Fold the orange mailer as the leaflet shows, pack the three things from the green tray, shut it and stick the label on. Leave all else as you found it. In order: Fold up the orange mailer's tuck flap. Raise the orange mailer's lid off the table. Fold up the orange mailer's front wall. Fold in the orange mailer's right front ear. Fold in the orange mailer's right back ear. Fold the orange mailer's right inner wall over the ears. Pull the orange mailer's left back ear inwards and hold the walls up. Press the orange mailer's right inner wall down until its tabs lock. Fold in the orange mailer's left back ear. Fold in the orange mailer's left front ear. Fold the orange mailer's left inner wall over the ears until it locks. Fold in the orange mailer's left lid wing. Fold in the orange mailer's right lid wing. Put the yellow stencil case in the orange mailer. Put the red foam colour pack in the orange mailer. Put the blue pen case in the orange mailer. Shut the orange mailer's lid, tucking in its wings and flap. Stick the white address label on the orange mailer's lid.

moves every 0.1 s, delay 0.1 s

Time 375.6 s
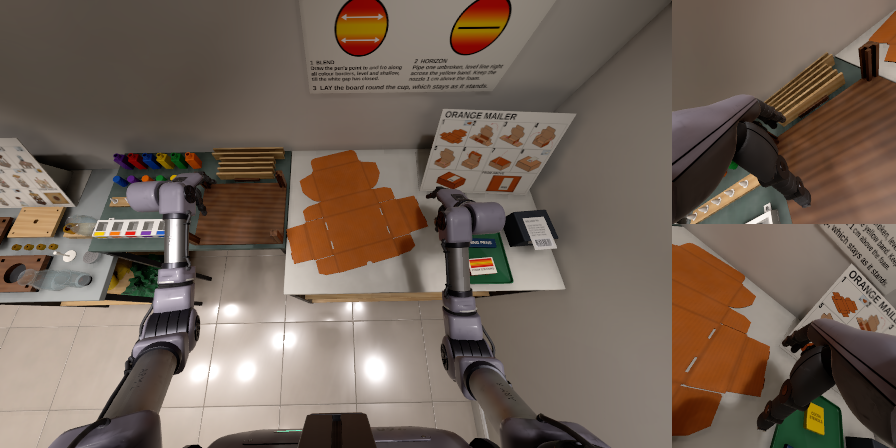C569 R586673325500600500499500600096t515488623i526605624m505606625r484606622l460602603e578648225 L397673340500600500501500400096t515512623i526395624m505394625r484394622l460398603e416637239

hold
Rt507504501i500503499m500501500
Rt537527501i501509496m500509499r500504499
Rt557557487i503525486m500522495r499514495l499505497
Rt549581466i504532477m500538483r497528485l498510493
Rt509586453i503529476m500535479r497530480l496517486
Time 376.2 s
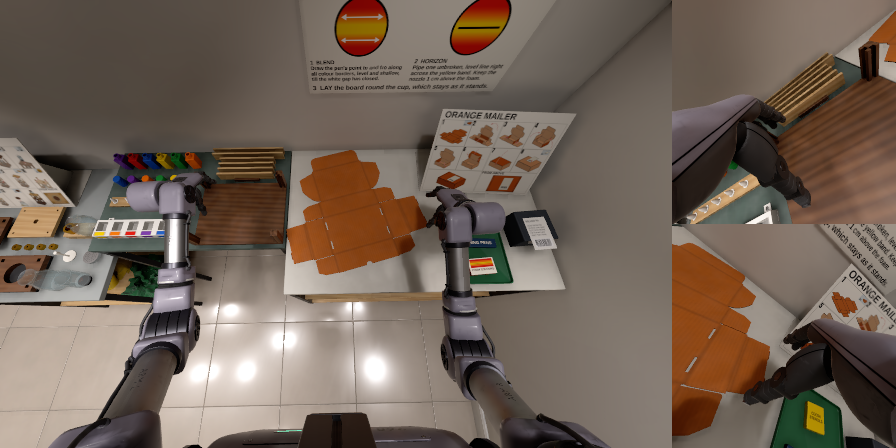C569 R586673325500600500499500600081t566527618i528622616m505623622r483616619l460605601e578648225 L397673340500600500501500400096t515512623i526395624m505394625r484394622l460398603e416637239

Rt485559465i502515486l496516484
Rt481528484i500503496m500508492r499509492l498507493
Rt490508497i499496505m500500499
Rt495493506i497473521m500474518r501489509l500501498
